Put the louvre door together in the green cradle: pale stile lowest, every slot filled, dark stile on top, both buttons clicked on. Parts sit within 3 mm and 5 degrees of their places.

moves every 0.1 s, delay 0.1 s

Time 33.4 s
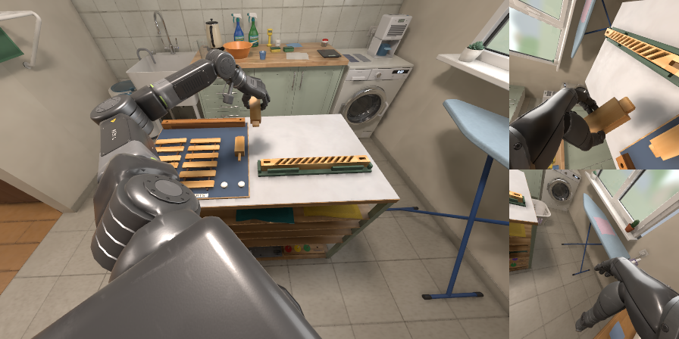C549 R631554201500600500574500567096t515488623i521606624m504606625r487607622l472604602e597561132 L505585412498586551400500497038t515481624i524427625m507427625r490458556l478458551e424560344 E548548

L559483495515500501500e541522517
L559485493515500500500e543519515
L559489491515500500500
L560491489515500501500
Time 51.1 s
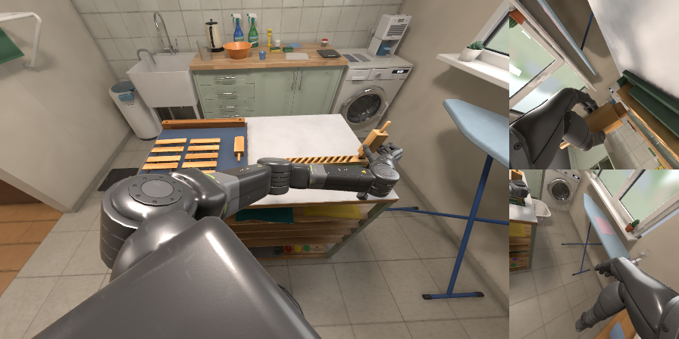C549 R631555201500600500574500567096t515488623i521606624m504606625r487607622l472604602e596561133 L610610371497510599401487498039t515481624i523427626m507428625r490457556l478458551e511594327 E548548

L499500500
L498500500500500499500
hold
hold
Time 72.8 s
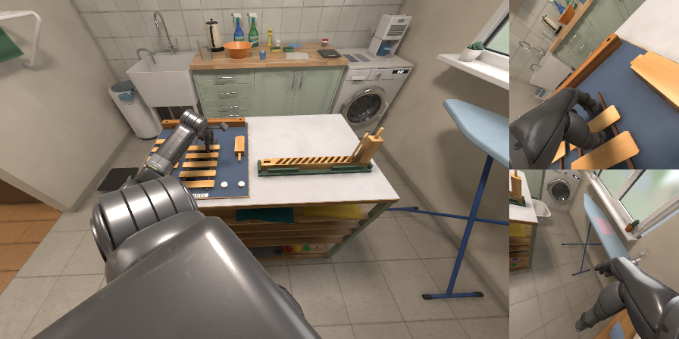C549 R631554201500600500574500567096t515488623i521606624m504606625r487607622l472604602e597561133 L444633404490600501503502400039t515481625i524426625m506426625r490460566l479461559e414603312 E548548

hold
hold
Lt500498500i500501500m500501500
Lt500494500i500505500m500505500
hold
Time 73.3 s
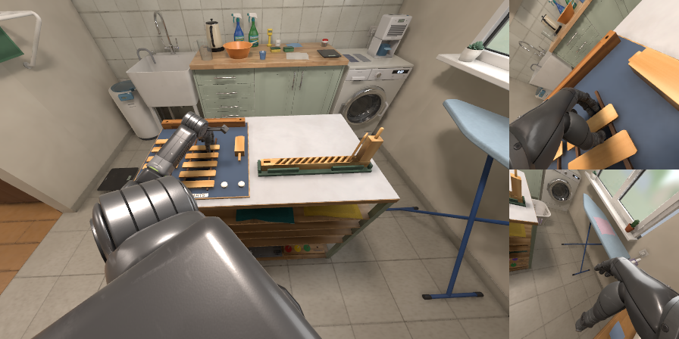C549 R631554201500600500574500567096t515488623i521606624m504606625r487607622l472604602e597561133 L444633404489599501503502400038t515480625i524427625m506427625r490460566l479461559e414603312 E548548

Lt500495500i500505500m500505500
Lt500495500i500506500m500505500
Lt500498499i500501499m500501499
Lt501489497i499504499m500504498r500500498l500499499
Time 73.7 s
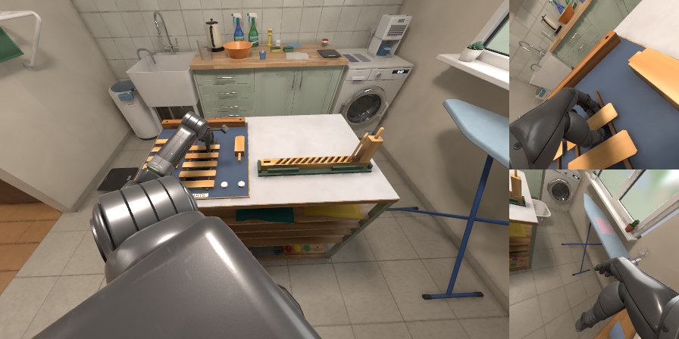C549 R631554201500600500574500567096t515488623i521606624m504606625r487607622l472604602e597561133 L444633404489599501503502400029t515476625i524432626m506432626r490460566l479461559e414603312 E548548

Lt502480494i499508497m500508496r500500497l501500498
Lt502477493i498511497m499511496l501500497
L502493501r500500497l501500497
L503483500499500499500i498511497r500500497
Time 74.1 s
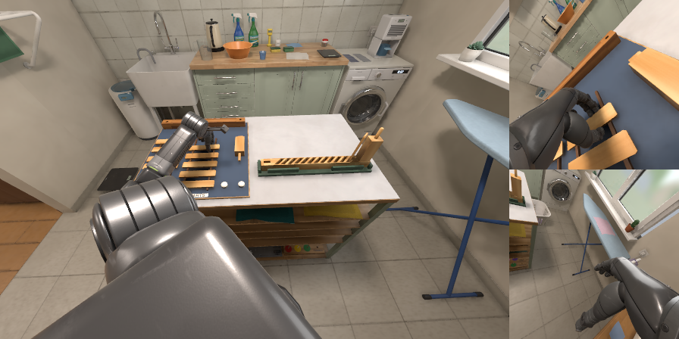C549 R631554201500600500574500567096t515488623i521606624m504606625r487607622l472604602e597561133 L444633404489599501503502400027t515474624i524432625m506432625r490460563l479461557e414603312 E548548

L514473499498502494500r500500497l500500498
L528467498496505489500r500500497l500500498
L540467497494507485500e507491518
L546469496493507484500r500499497l500499498e510491520
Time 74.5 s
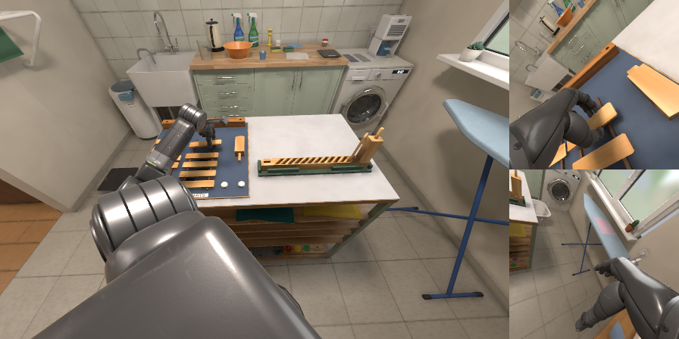C549 R631554201500600500574500567096t515488623i521606624m504606625r487607622l472604602e597561133 L451623403499600498499498400027t515474624i523432625m506432625r491460560l479461554e415600317 E548548

L550473496493507483500e513494520
L552475496494507483500
L552478496494507483500t501478493r499499499l500499499
L553480496494507483500
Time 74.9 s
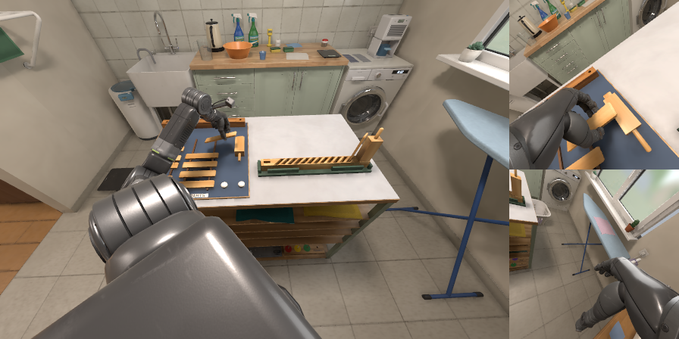C549 R631554201500600500574500567096t515488623i521606624m504606625r487607622l472604602e597561133 L472612401521597488488491401027t515474624i523432625m506432625r491459557l479460552e421598325 E548548

L554482497493507483500
L554484496493507483500r500499499l500499499
L555486496493507483500
L555487495494507483500
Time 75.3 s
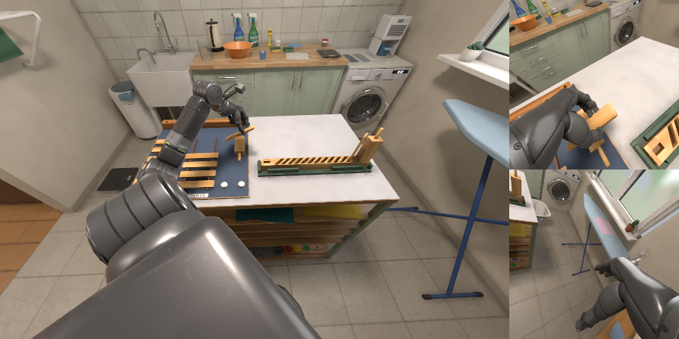C549 R631554201500600500574500567096t515488623i521606624m504606625r487607622l472604602e597561132 L494605399541588476476485404027t515474624i523432625m506432625r490458557l478459551e431599331 E548548

L555488495494507483500
L555489495494507483500
L556491494494507483500
L556492494494506483500
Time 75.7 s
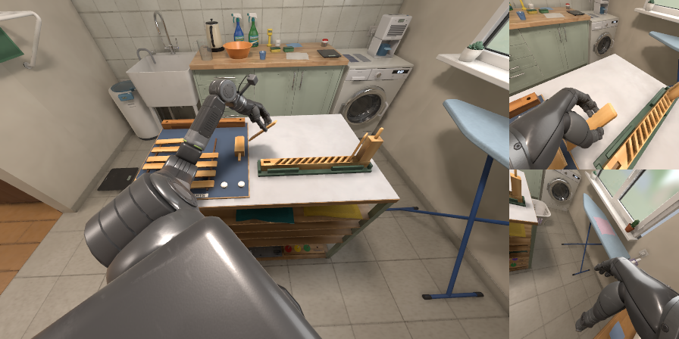C549 R631554201500600500574500567096t515488623i521606624m504606625r487607622l472604602e596561132 L516600396557574464463484409027t515474624i523432625m506432625r490458556l478458551e444602335 E548548

L556493493494506483500
L556494492494507483500
L556495492494507483500
L556496491494507483500
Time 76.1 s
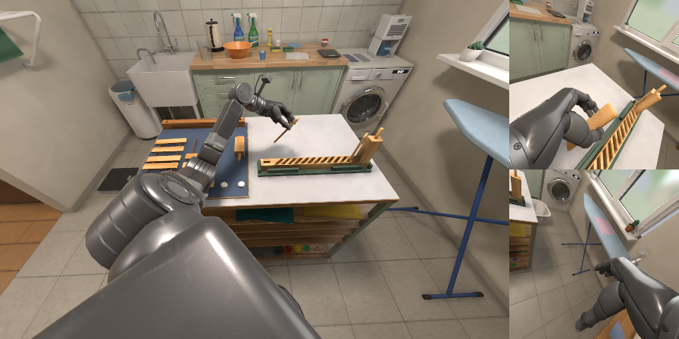C549 R631554201500600500574500567096t515488623i521606624m504606625r487607622l472604602e596561132 L539597392568556452451487414027t515474624i523432625m506432625r490458556l478458551e460605336 E548548

L556498490494506483500
L557499489493506483500
L555501487493507483500
L556503485494507483500
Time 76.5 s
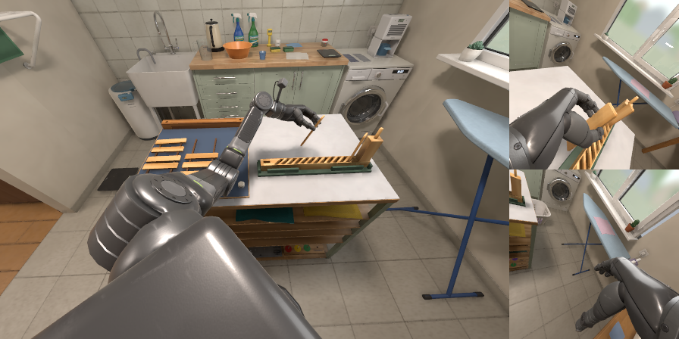C549 R631554201500600500574500567096t515488623i521606624m504606625r487607622l472604602e596561132 L562595388573535442440491420027t515474624i523432625m506432625r490458556l478458551e477606333 E548548

L553506483494506484500
L551509480494506485500
L541510481496504489500
L529509483498502494500
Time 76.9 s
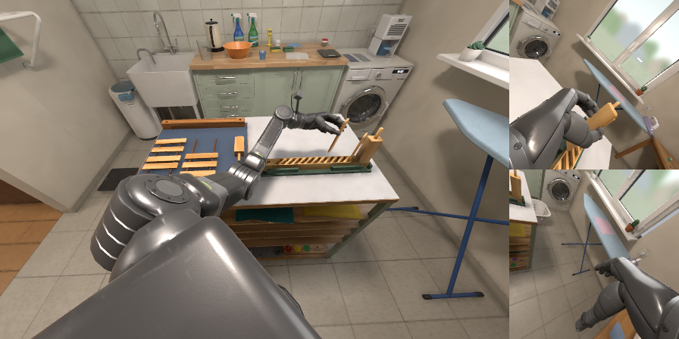C549 R631554201500600500574500567096t515488623i521606624m504606625r487607622l472604602e596561132 L583597380572514432432499427027t515474624i523432625m506432625r490458556l478458551e493605329 E548548

L514506490i500511497r500499499
Lt501479493
L499500500
hold
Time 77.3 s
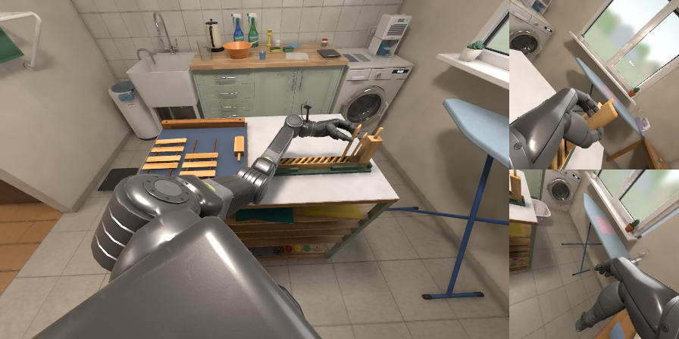C549 R631555201500600500574500567096t515488623i521606624m504606625r487607622l472604602e596561133 L588599376572511432431500427027t514474624i524432625m506432625r490457556l478458551e495606327 E548548

hold
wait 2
L497499500
hold
L497499501
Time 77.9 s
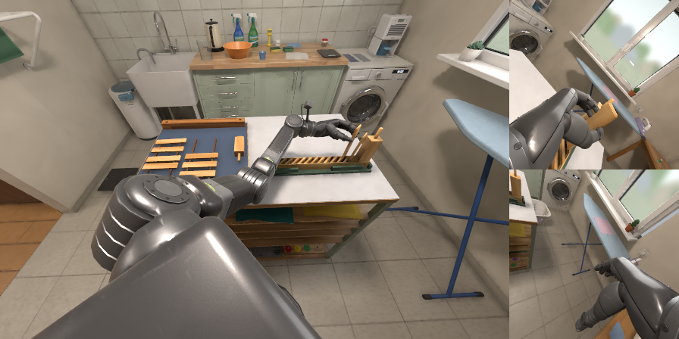C549 R631555201500600500574500567096t515488623i521606624m504606625r487607622l472604602e596561133 L588599376572511432431500427026t514474624i524432625m506432625r490457556l478458551e494606327 E548548

hold
hold
hold
L501500499500499500500
L502500497501498501500
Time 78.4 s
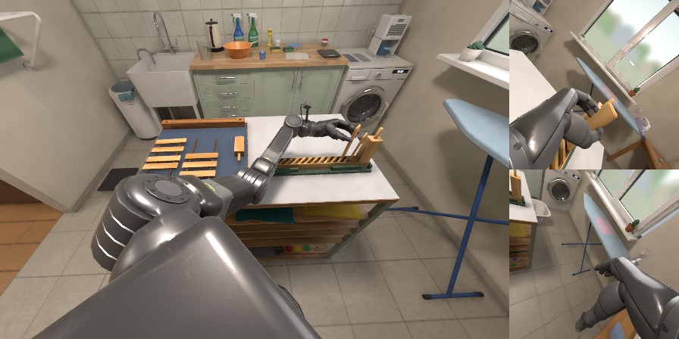C549 R631555201500600500574500567096t515488623i521606624m504606625r487607622l472604602e596561132 L588599376573511432432500427026t514474624i524432625m506432625r490457556l478458551e494606327 E548548

L503500496501497502500
L503499496501497502500t503479494i498511497
L502501498
L500503499
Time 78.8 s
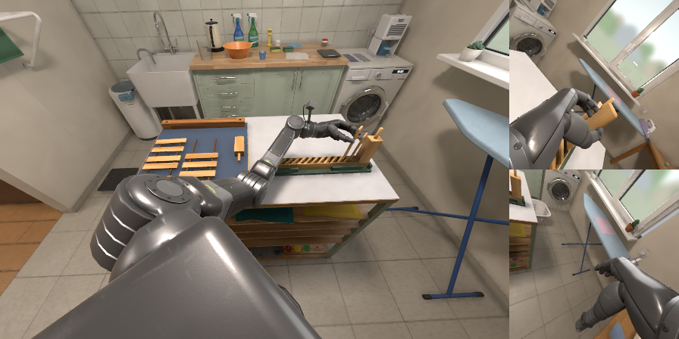C549 R631555201500600500574500567096t515488623i521606624m504606625r487607622l472604602e596561133 L590600375575514435434500425027t515474624i524432625m506432625r490457556l478458551e494608325 E548548

L499508500
L499513501
L499516501
L499515501
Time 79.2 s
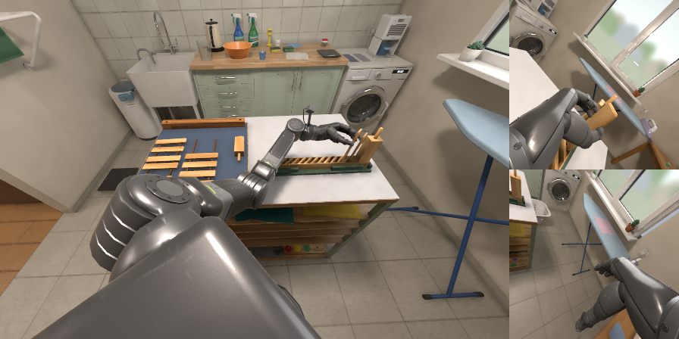C549 R631554201500600500574500567096t515488623i521606624m504606625r487607622l472604602e596561133 L590604375575514435434500425027t515474624i524432625m506432625r490457556l478458551e494609324 E548548

L498510500
hold
hold
hold
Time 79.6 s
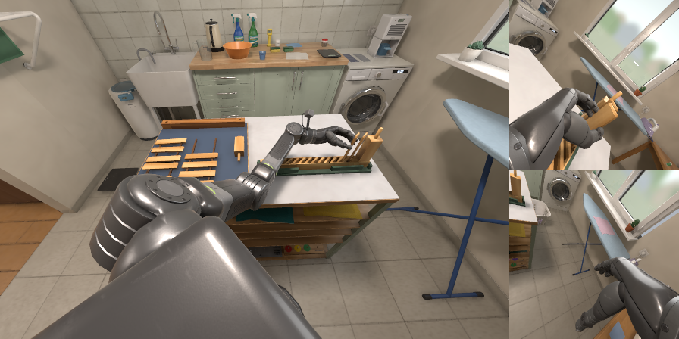C549 R631554201500600500574500567096t515488623i521606624m504606625r487607622l472604602e596561133 L590607375575514435434500425027t515474624i524432625m506432625r490457556l478458551e494609324 E548548

L499500500t501489498i499506499m500505499
L499501501t501500500i500500501m500501500
Lt500501500i500499500m500499500
Lt500501500i500498500m500498500
Lt500501499i500498499m500498499
Lt500502500i500497500m500497500
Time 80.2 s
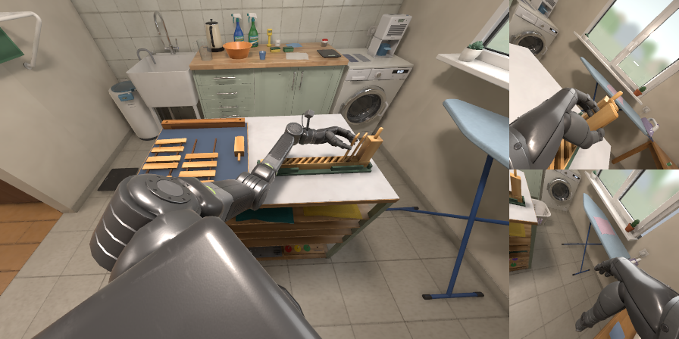C549 R631555201500600500574500567096t515488623i521606624m504606625r487607622l472604602e596561133 L590607375575514435434500425031t515476624i524430625m506430625r490457556l478458551e494609324 E548548

Lt500503500i500497500m500497500
L498499501t500503500i500498500r500501502l500501501
L491497507t500502500r500502506l501503503
L483495515501500501500i500499500m500499500r500501504l500501504
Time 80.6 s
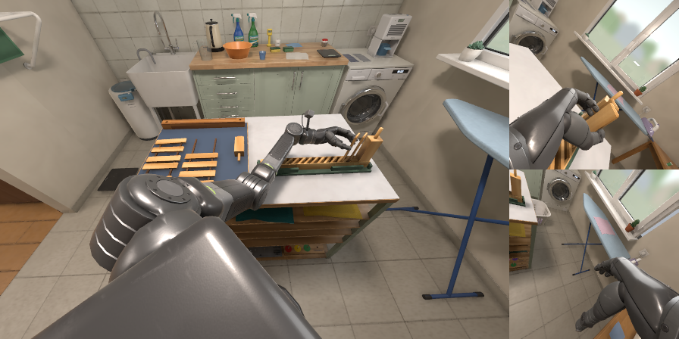C549 R631555201500600500574500567096t515488623i521606624m504606625r487607622l472604602e596561133 L589607375575514435434500425037t515479624i524427625m506427625r490458557l478459551e494609324 E548548

L475491527502498504500r500503504l500501503
L470488536503497508500r500501505l500499504
L465487540504495512500l501501504
L461489539505494515500r500499503l501501504
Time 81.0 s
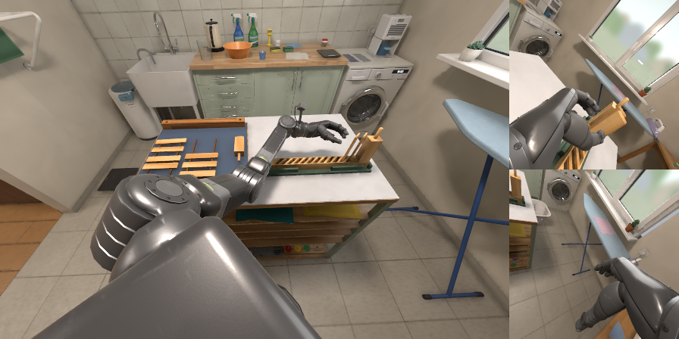C549 R631554201500600500574500567096t515488623i521606624m504606625r487607622l472604602e596561132 L580604386575521437437497423038t515480624i524427625m506426625r490460563l478460556e488604332 E548548

L456491535506494516500r500500502
L453493531506494516500
L450495527506493515500
L447497523506493515500
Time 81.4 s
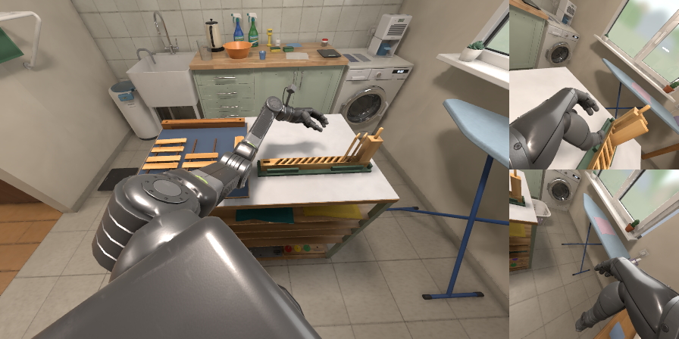C549 R631554201500600500574500567096t515488623i521606624m504606625r487607622l472604602e596561132 L562602400573542446445490417038t515480624i524427625m506426625r490460566l479461559e477599339 E548548

L446499519506494516500
L446500516505494516500
L445502513505494516500
L445503510506494515500
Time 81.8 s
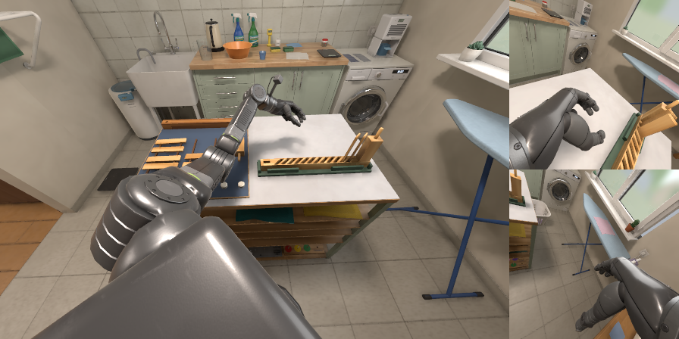C549 R631554201500600500574500567096t515488623i521606624m504606625r487607622l472604602e596561132 L541603408567561457455486412038t515480624i524427625m506426625r490460566l479461559e463597342 E548548

L444504508506494515500
L445504506506494515500
L445505503505494516500
L445506501505494516500
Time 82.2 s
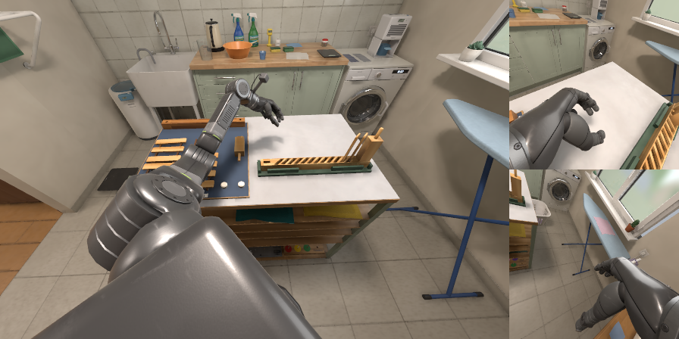C549 R631554201500600500574500567096t515488623i521606624m504606625r487607622l472604602e596561132 L519605412556577468466486407038t515480624i524427625m506426625r490460566l479461559e447595341 E548548

L445508499505494516500
L445509498506494516500
L446509496506494516500
L446509494506494516500
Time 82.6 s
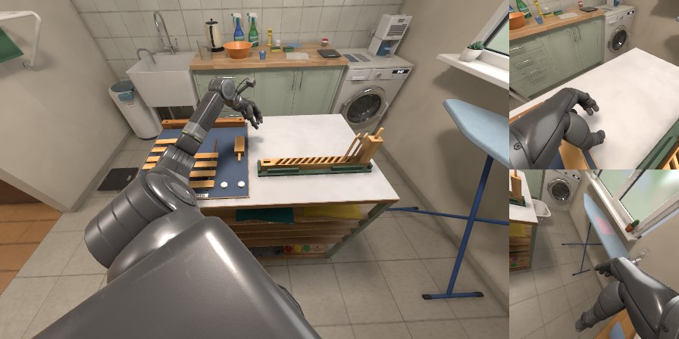C549 R631554201500600500574500567096t515488623i521606624m504606625r487607622l472604602e596561132 L496609412540589479478487403038t515480624i524427625m506426625r490460566l479461559e432594336 E548548

L447511491505494516500
L448512489505494516500
L449513487505493516500
L450514485505493516500
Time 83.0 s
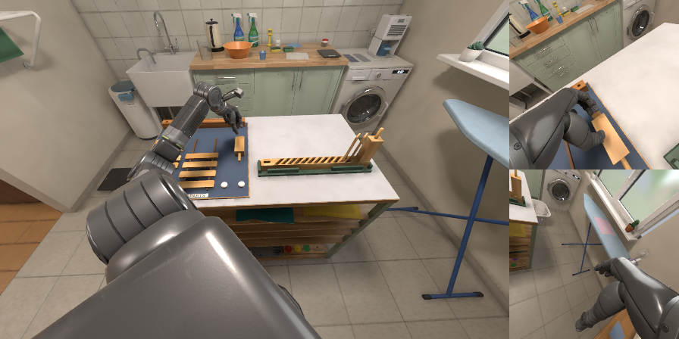C549 R631554201500600500574500567096t515488623i521606624m504606625r487607622l472604602e597561132 L474614409521597489489491401038t515480624i524427625m506426625r490460566l479461559e419594327 E548548

L451516481505494516500
L453518477505494516500
L458519472505494515500
L464519470504494514500
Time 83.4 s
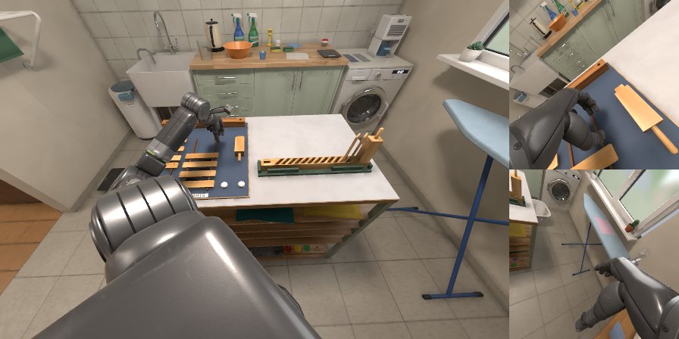C549 R631554201500600500574500567096t515488623i521606624m504606625r487607622l472604602e597561133 L454620401501600498499498400038t515480624i524427625m506426625r490460566l479461559e411598314 E548548

L475516472503496509500
L485512478501498505500
L494507488
hold
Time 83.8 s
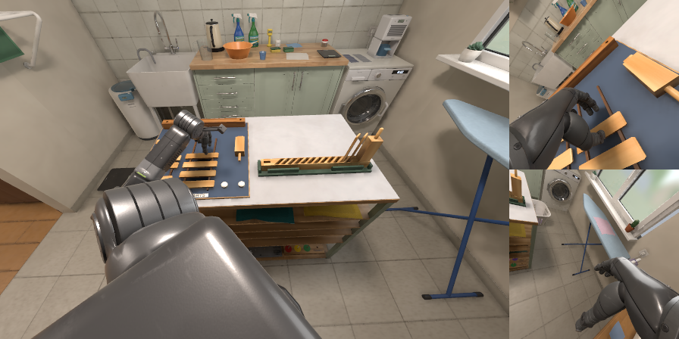C549 R631554201500600500574500567096t515488623i521606624m504606625r487607622l472604602e597561133 L444626391490599502504502400038t515480624i524427625m506426625r490460566l479461559e408602304 E548548

hold
hold
hold
hold
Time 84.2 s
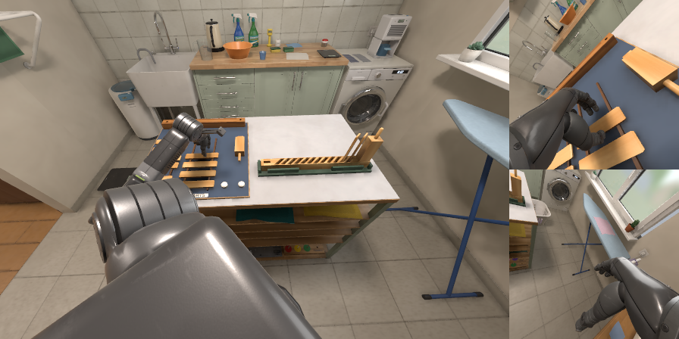C549 R631554201500600500574500567096t515488623i521606624m504606625r487607622l472604602e597561133 L444627391490599501504501400038t515480624i524427625m506426625r490460566l479461559e408602303 E548548

hold
L503500501
hold
hold
L501500500
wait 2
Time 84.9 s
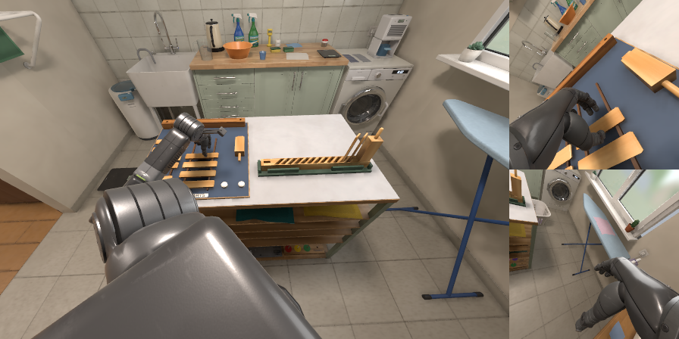C549 R631554201500600500574500567096t515488623i521606624m504606625r487607622l472604602e597561133 L444627391490599501504501400038t515480624i524427625m506426625r490460566l479461559e408602304 E548548

L501507501
L501514501
L501517501
L501515500
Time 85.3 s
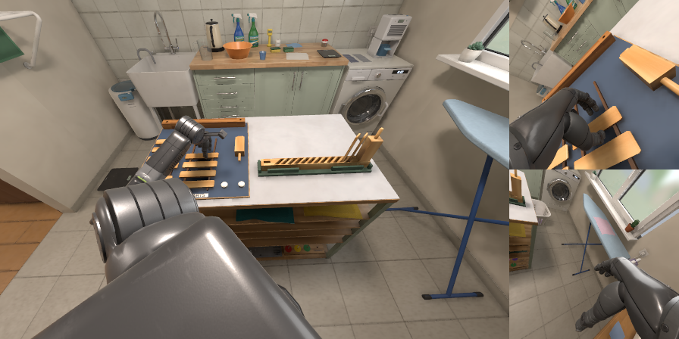C549 R631554201500600500574500567096t515488623i521606624m504606625r487607622l472604602e597561133 L444631391490599501504501400038t515480624i524427625m506426625r490460566l479461559e409604302 E548548

L501509500
L500504500
hold
hold
hold
